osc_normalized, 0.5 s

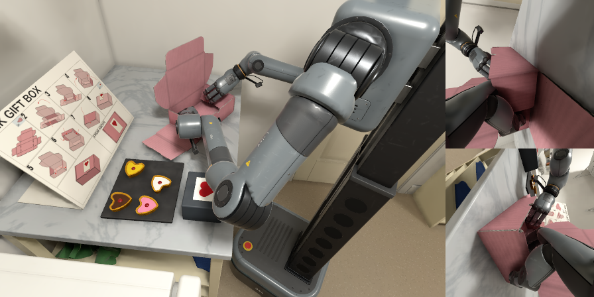R 527 -96 46, 65 -3 -76, 4 100 0, 39, tips 17 21 123, 26 77 124, 6 76 124, -15 73 121. L 541 112 26, 79 -5 -62, 5 100 -1, 0, tips 14 -37 122, 24 -51 123, 6 -51 123, -13 -50 120. Base. Camera 33 660 646, 35 -61 -71, -84 -55 6

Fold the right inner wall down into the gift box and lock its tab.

[0.028, -0.038, -0.035, -0.019, -0.305, 0.003, 0.63, 0.005, 0.059, -0.009, -0.006, -0.049, -0.006, 0.000, -0.038, -0.002, 0.003, -0.032, 0.000, 0.000, 0.000, 0.000, 0.000, 0.000, 0.000, 1.00, 0.000, 0.000, 0.000, 0.000, 0.000, 0.000, 0.000, 0.000, 0.000, 0.000, 0.000, 0.000, 0.000, 0.000, 0.000]
